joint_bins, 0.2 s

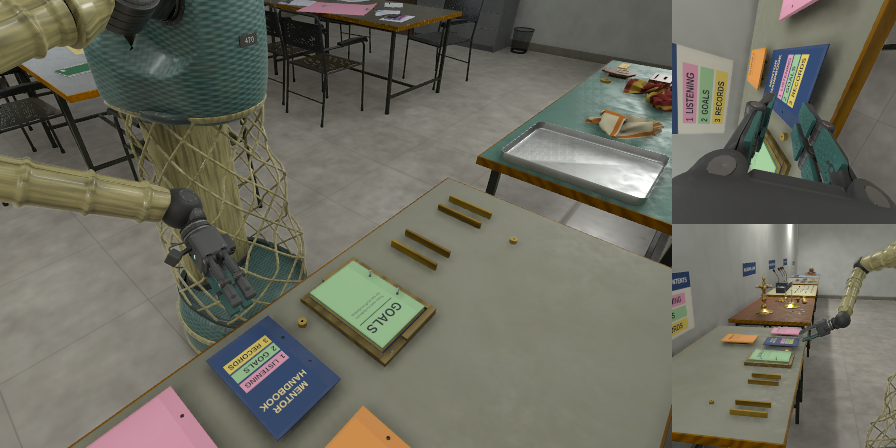R joints 37 82 89 133 -28 69 23, 528 -440 78, 86 -24 -44, -43 9 -90, 33. Torso joints 747. Base. Camera 963 -765 653, -43 66 -61, 84 55 0

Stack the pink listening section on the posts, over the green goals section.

129 145 122 122 116 111 146 75 128 128 128 128
